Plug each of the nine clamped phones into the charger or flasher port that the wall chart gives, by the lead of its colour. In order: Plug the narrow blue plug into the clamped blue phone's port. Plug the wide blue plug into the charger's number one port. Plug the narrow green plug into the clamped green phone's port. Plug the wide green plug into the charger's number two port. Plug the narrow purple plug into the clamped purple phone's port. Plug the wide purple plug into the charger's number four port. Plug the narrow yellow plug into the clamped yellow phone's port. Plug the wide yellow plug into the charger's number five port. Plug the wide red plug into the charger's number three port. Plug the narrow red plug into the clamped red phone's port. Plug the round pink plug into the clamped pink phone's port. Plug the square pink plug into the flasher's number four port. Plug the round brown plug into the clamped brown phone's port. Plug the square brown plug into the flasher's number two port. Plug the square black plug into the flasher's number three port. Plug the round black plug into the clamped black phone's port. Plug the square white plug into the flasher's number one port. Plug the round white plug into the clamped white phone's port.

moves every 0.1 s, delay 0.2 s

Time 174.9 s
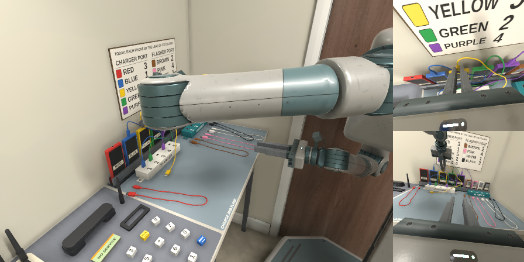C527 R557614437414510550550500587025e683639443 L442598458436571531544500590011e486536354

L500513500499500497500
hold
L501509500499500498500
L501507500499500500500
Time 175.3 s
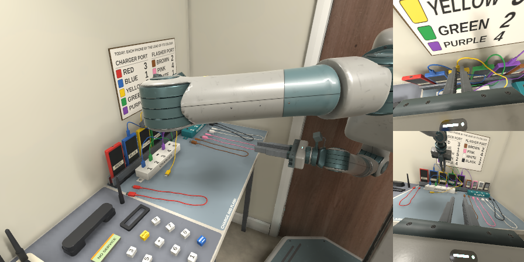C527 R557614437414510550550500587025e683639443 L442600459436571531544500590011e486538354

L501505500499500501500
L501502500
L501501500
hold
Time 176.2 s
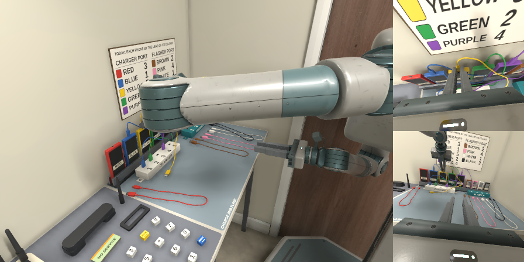C527 R557614437414510550550500587025e683639443 L442600459436570531544500590011e486538354

L501496500
hold
hold
L501496500500500501516
hold
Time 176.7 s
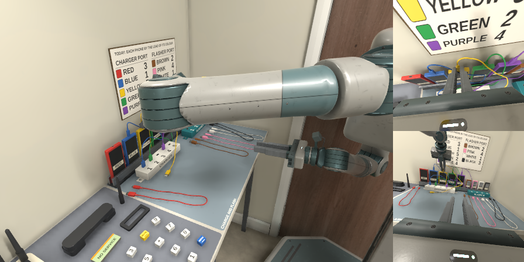C527 R557614437414510550550500587025e683639443 L442600459437571531544500590011e486538354

hold
hold
hold
L504497499
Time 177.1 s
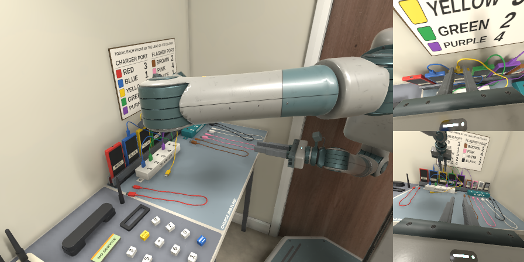C527 R557614437414510550550500587025e683639443 L442599459436571531544500590027e486537354

L508494496
L517489491499503498500
L524485486497507494500e501486481
L530485480493513489500
L533489476490519484500
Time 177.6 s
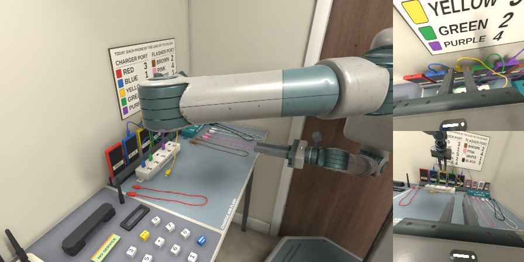C527 R557614437414510550550500587025e683639443 L444598458437571531544500590027e486537353

L531496474485525481500
L528503475482529479500
L523508478480531479500
L520511479478532479500
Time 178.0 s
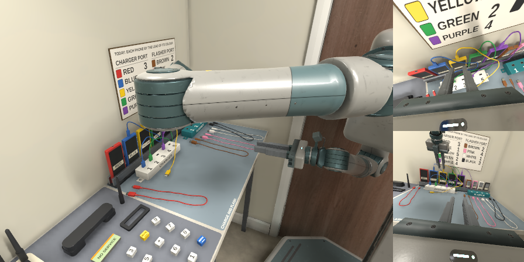C527 R557614437414510550550500587025e683640443 L453595451453582533559501581027e487531344

L518512480476533481500
L518512480474533484500
L517512480472533487500e496492543
L517512480471532489500
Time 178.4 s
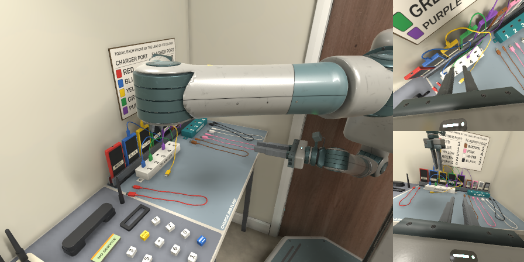C527 R557614437414510550550500587025e683640443 L459598444483596523583501556027e487528345

L516513481470532492500
L516517481470532495500
L515526483471531498500
L514536484473528500500
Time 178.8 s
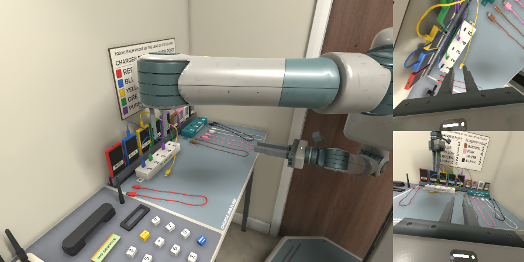C527 R557614437414510550550500587025e683639443 L464603437501600496597500522027e486526359

L511545487477523502500
L509549490483517502500
L506542494490510502500
L504531497495505501500
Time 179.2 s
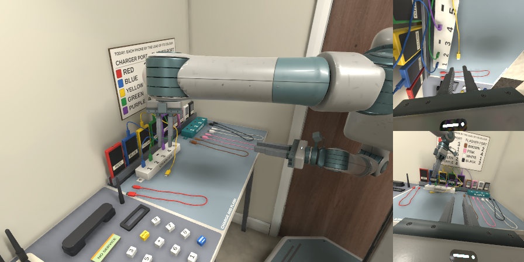C527 R557614437414510550550500587025e683639443 L468613432497594466600500490027e486530374

L502516499
hold
L501501500
hold
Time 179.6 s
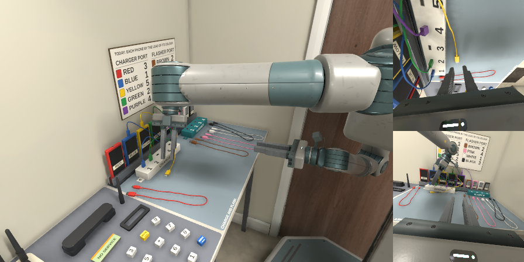C527 R557614437414510550550500587025e683639443 L470625431492590458598500481027e487536380

hold
hold
L501501500497501501500
L501505499494502502500
L500512499487504503500
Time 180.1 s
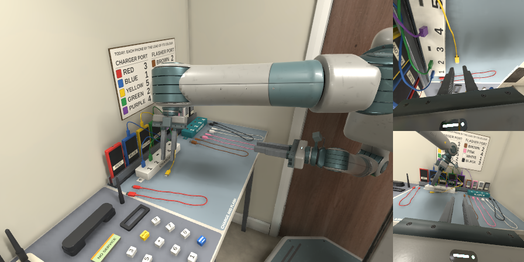C527 R557614437414510550550500587025e683639443 L470626431492591458598500481027e487536380

L499517498481505505500
L499520498479505505500
L500519499481505505500
L500517499486504504500
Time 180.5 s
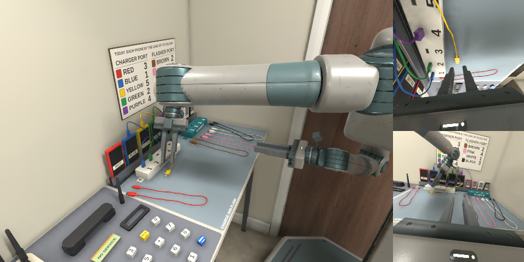C527 R557614437414510550550500587025e683639443 L469629431489585449598500478027e489539387

L501515499
L501514499
L501512499
L501510500
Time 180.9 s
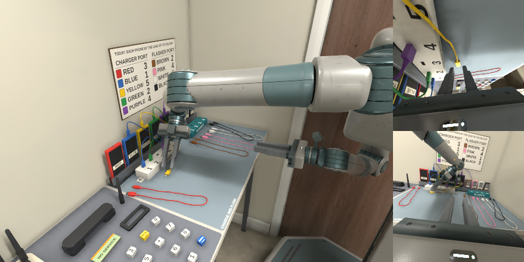C527 R557614437414510550550500587025e683639443 L469635430483574435597499474027e493545400

L501507500500500501500
hold
hold
hold
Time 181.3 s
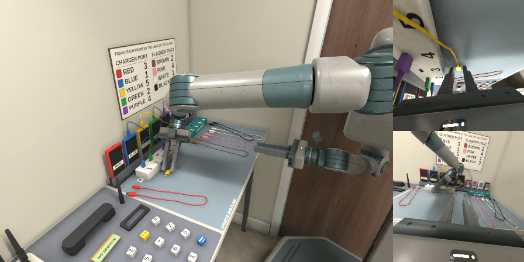C527 R557614437414510550550500587025e683639443 L469639430482574435596500473027e494548401

hold
L501498500500500500473
hold
hold
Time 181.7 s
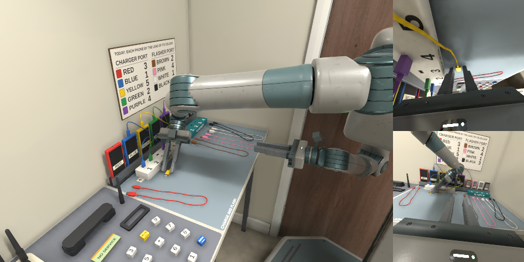C527 R557614437414510550550500587025e683639443 L469640430482573435596500473026e494548401

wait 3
L502496500
L502492500
L501484500
L501474500
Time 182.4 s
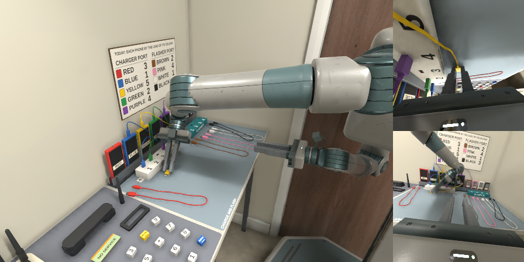C527 R557614437414510550550500587025e683639443 L469639430482573435596500473015e494548401

L501465500e496476495
L502457500
L501450501502498499500
Re499500501 L502444504505495498500e494458490
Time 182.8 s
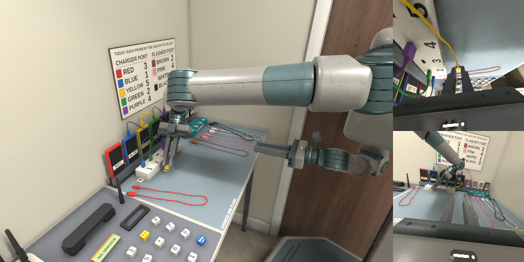C527 R557614437414510550550500587025e683639443 L469631430482574435596500473015e493544400

L501444509511489497500e494457485
L501449515518483497500
L501461521524478497500
L501475525529474497500
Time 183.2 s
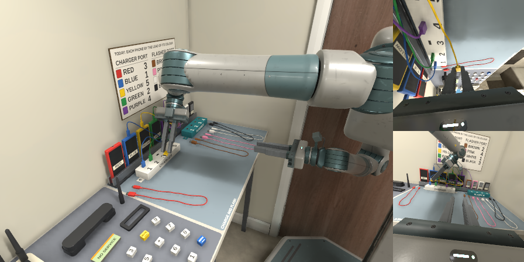C527 R557614437414510550550500587025e683638444 L469615432487578439598500479015e491531396

L501488528532472499500
L502496530533471502500
L502500531534471505500
L502501532534470508500
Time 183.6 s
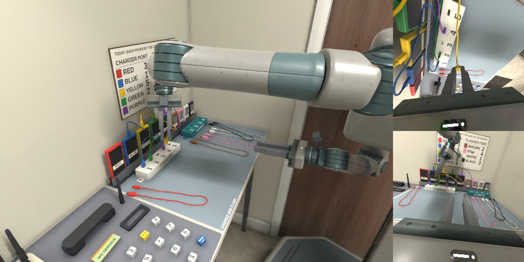C527 R557614437414510550550500587025e683639443 L468607440502594465600501508015e488525385

L502502532533470510500
L501502532532470513500
L501503533531471515500
L501502534530471518500
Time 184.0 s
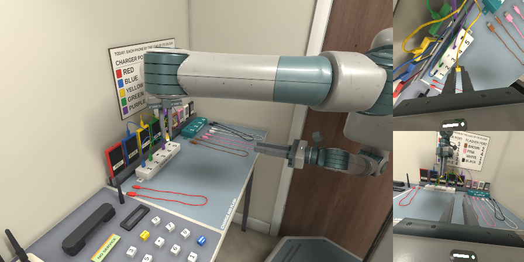C527 R557614437414510550550500587025e683639443 L468608450498600500592501540015e486526369

L502502534528471520500
L502502535526471522500
L502505534524472524500
L501511534521474525500
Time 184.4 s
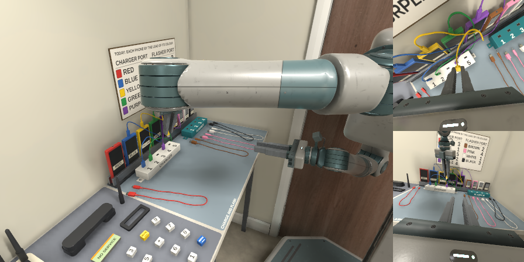C527 R557614437414510550550500587025e683639443 L468609460474593526574502568015e486529359

L500521530518477523500e504537542
L500533524514481519500e506540542
L500537516509487513500e507537534
L501534508505493508500e506530522
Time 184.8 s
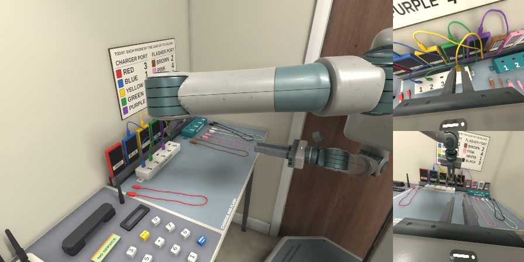C527 R557614437414510550550500587025e683639443 L467614470443576533551501586015e486538367

L501523503e504519512
hold
hold
hold
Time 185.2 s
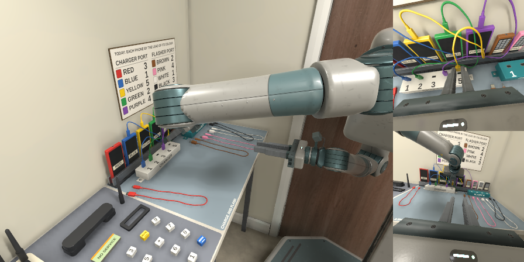C527 R557614437414510550550500587025e683639443 L467624473434568532544500590015e488548376

hold
L501501500
L501502500
L502503500
L502503500
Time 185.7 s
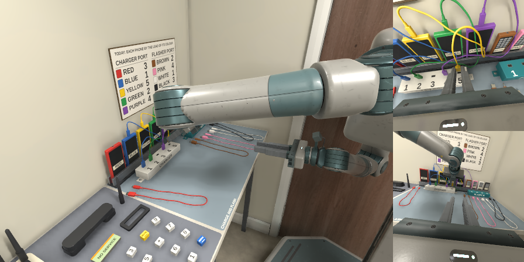C527 R557614437414510550550500587025e683639443 L467625473434568532544500590015e488549376

L502504500
L501505500
L501506500
L501507500500499499500
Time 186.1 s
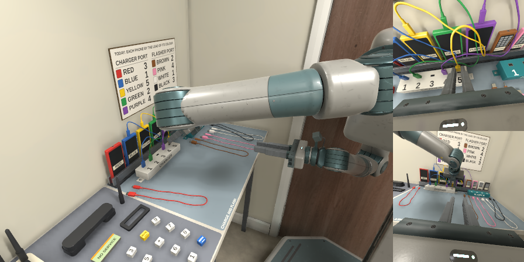C527 R557614437414510550550500587025e683639443 L467627473434568532544500590015e488549376

L501507500
L501509500
L501511500499500498500
L501512500
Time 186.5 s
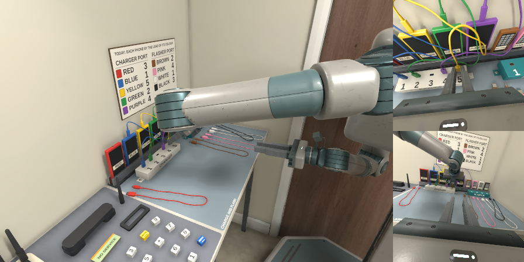C527 R557614437414510550550500587025e683639443 L467628473434568532543500590015e488551377

L501511500499501497500
L501510500499501496500
L501507500499500498500
L501506500499500500500
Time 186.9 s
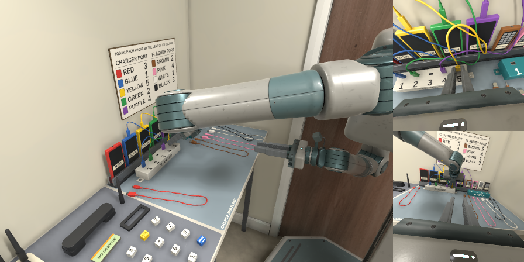C527 R557614437414510550550500587025e683639443 L467630473434568532543500590015e488552377

L501504500499500501500
L501502500
hold
hold
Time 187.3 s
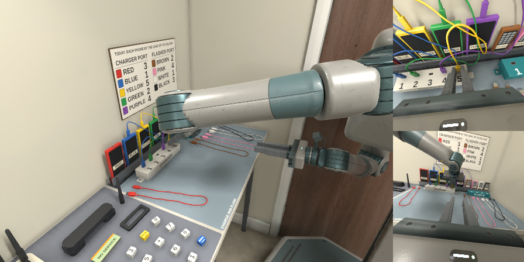C527 R557614437414510550550500587025e683639443 L467630473434568532543500590015e488552377

hold
L501499500500500500500
L501497500
hold
hold
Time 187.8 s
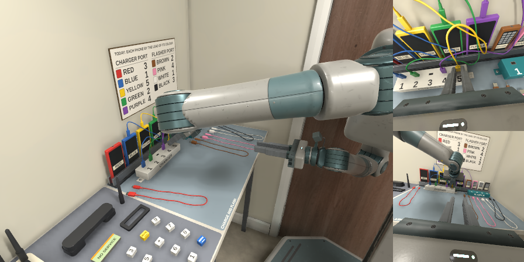C527 R557614437414510550550500587025e683639443 L467630473434568531543500590015e488552377

hold
L501497500501500501512
hold
hold
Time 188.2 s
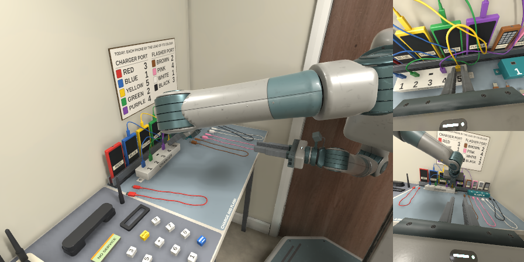C527 R557614437414510550550500587025e683639443 L467630473434569531543500590015e488552377

hold
L502499499
L504496498
L508493496e499494500
L515486493
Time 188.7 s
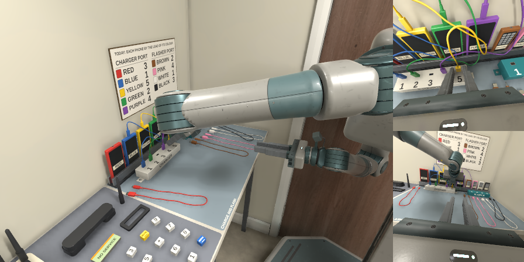C527 R557614437414510550550500587025e683639443 L467629473434568532543500590027e488552376

L521480490
L524474489
L522469489499501499500
L515464487497505496500
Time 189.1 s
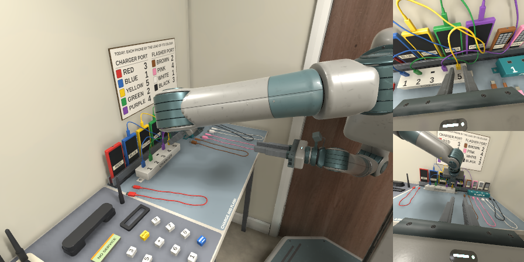C527 R557614437414510550550500587025e683639443 L470626471434568532543500590027e488550376

L506461485495510492500e494466470
L498469479490518486500
L493479473486526481500
Re500500501 L491489469482530479500e499459450
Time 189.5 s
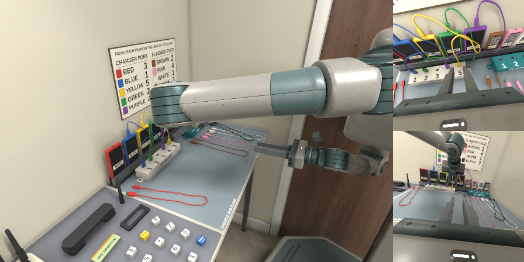C527 R557614437414510550550500587025e683639443 L476616468437571533547500588027e486544370

Re499501500 L489493469481532479500e501463462
L489494470480532481500e502468477
L487494470479533483500
L487494468477534485500
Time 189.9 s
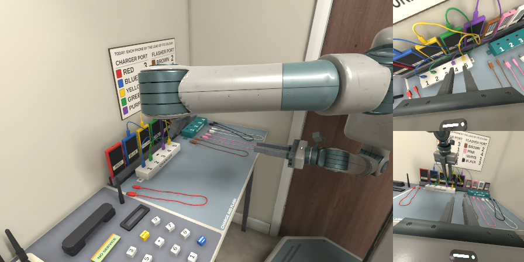C527 R557614437414510550550500587025e683638444 L473611458464587533571502570027e486530355

L486493466475537487500
L486494465473538489500
L486495465473539493500
L485496465474539496500
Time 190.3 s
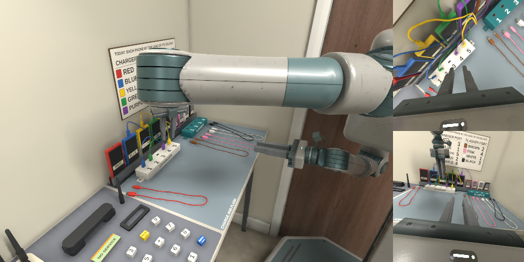C527 R557614437414510550550500587025e683640443 L468610448490598519592502540027e486524354

L485496465476540500500
L484496464478540502500
L484496465480540504500e501491511
L483497465483539506500
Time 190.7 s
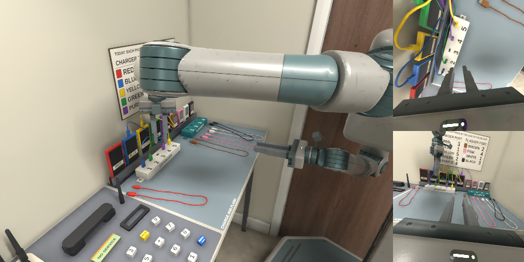C527 R557614437414510550550500587025e683640443 L463609437499600493600500498027e486522362

L483497466485539507500
L484498467488539507500
L484497467491539507500
L485497467493539506500
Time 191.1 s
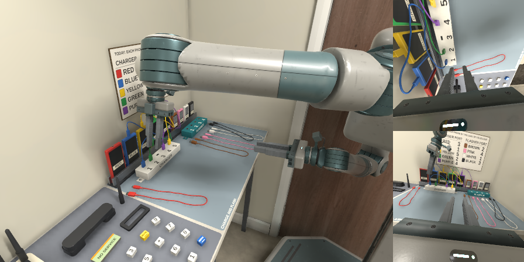C527 R557614437414510550550500587025e683639443 L457609426487596476589501455027e486520363

L485498468495539505500
L486499468496539505500e506500450
L486500469498539504500
L487506469499538503500
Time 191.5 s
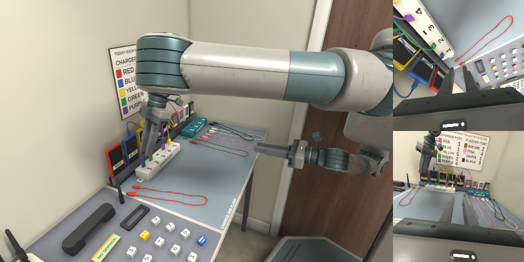C527 R557614437414510550550500587025e683639443 L452608415470593477562501422027e487519351

L488516471499536502500
L489529473499532502500
L491540479500526501500
L495543485500519501500e506525477
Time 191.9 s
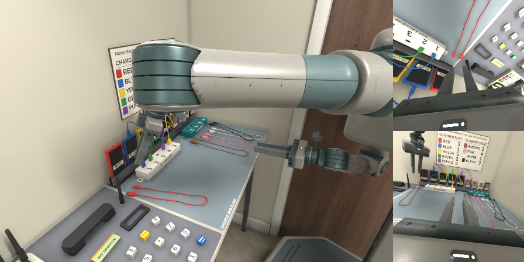C527 R557614437414510550550500587025e683639444 L447610405460591490524500403027e490521333

L498537491e503522488
L500525496e501518494
L501513499e500510499
L501505500500501500500
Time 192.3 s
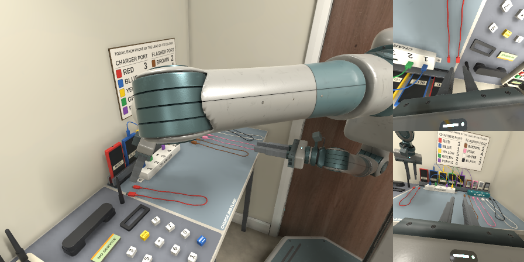C527 R557614437414510550550500587025e683639444 L445623400458591500500500400027e493528324

hold
hold
hold
L500500500500501503497
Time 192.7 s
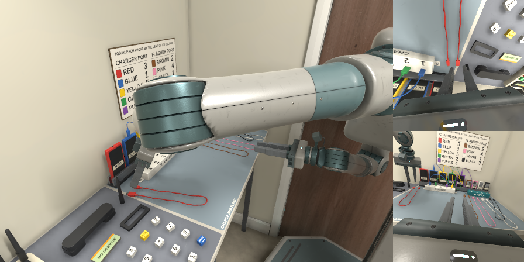C527 R557614437414510550550500587025e683639444 L445627399458591501498500400027e493531324

L498503500501503507500
L494509501501507514500
L491514501502511520500
L490517502503513523500
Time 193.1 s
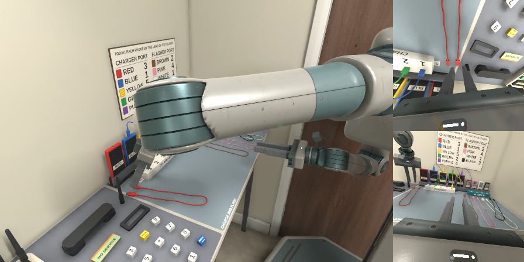C527 R557614437414510550550500587025e683639444 L444627400455589502496500400024e493531324

L491516502504513523500
L494515503503510518500
L497514502502507512500
L500514502e500513502
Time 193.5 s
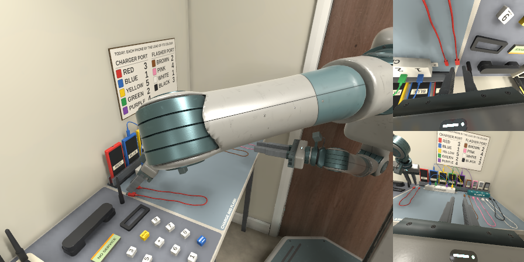C527 R557614437414510550550500587025e683639444 L440633400436576511484500401024e494536322

L500513501e501513500
L501510500e500510502
L501507499
hold
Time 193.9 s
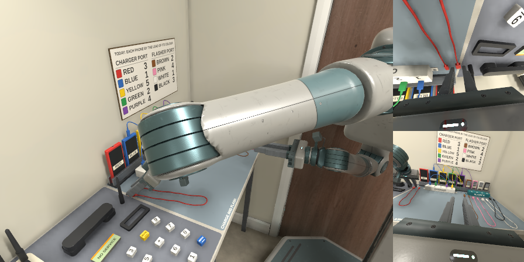C527 R557614437414510550550500587025e683639444 L440638400431571515479500402024e494540322

hold
L501499500
L501499500
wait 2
L501499500500500500476
hold
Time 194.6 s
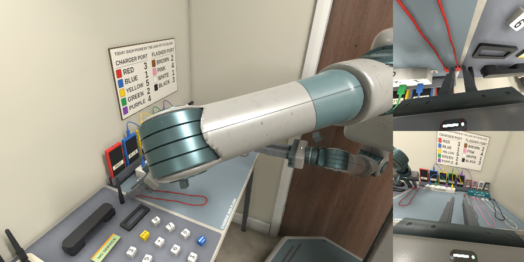C527 R557614437414510550550500587025e683639444 L440639400431571515479500402024e494542322

hold
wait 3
L501496500
L501492500
L501484500
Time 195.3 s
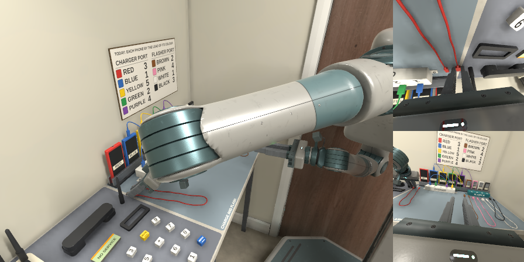C527 R557614437414510550550500587025e683639444 L440640400431571515479500402015e494542322

L502474500
L502464500
L502457500
L503450501500497499500
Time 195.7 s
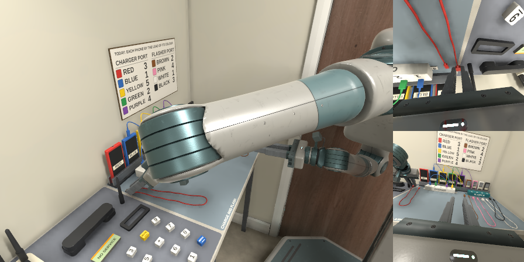C527 R557614437414510550550500587025e683639444 L440635400431571515479500402015e494540321

L505445502500493497500
L510444504499487493500
Re499499500 L516449505499479489500e491478520
L522460507499472485500
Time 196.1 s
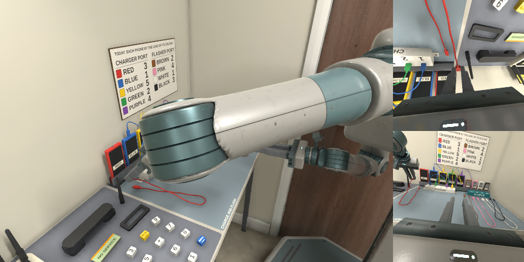C527 R557614437414510550550500587025e683639444 L440619400432572512483501401015e496536316

L527473509500466481500
L529485510502463479500
L530493511504461479500
L530498511506460480500
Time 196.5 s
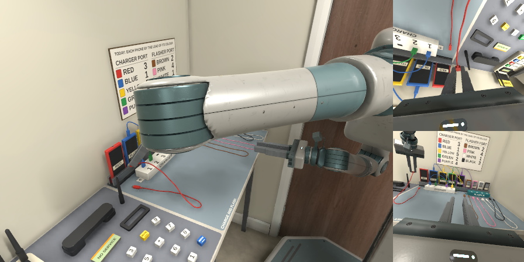C527 R557614437414510550550500587025e683639444 L446607403444582494513501401015e493530323

L528500512508461480500
L527501513511461481500
L524500515513461483500e498499510
Re499500500 L522500516515461485500
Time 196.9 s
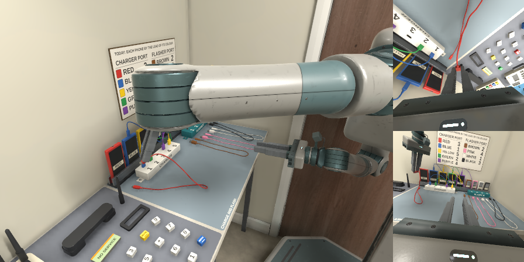C527 R557614437414510550550500587025e683639444 L455607406469593481553500415015e489528336

L520500517516461486500
L518500520518461488500
L515501521519461490500
L512501523520461493500
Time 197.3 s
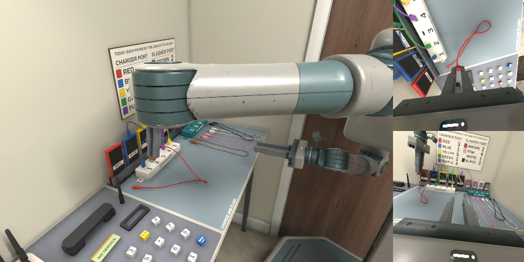C527 R557614437414510550550500587025e683639443 L462607411492599489584500446015e488527338

L509501524521461495500
L507500527522461497500
L504501528522461499500
L501500531522462501500
